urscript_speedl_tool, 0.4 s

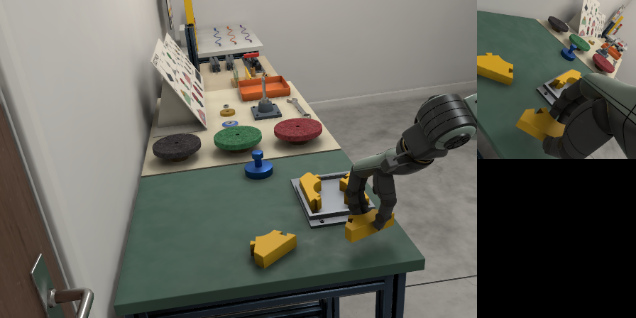R 208 512 754, -8 100 -3, -43 0 90, 28, tips 20 32 148, 31 79 150, 9 78 150, -13 50 71. Base. Camera 582, -5 43 90, 99 10 0

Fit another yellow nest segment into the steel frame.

speedl(in_tool([0.000, 0.008, -0.006, 0.00, 0.00, 0.02]), a=5)
rq_move(227)
set_thumb([0.000, 0.000, 0.000])
set_index([0.000, 0.000, 0.000])
set_middle([0.000, 0.000, 0.000])
set_ring([0.000, 0.002, -0.003])
set_base([0.000, 0.000, 0.000])
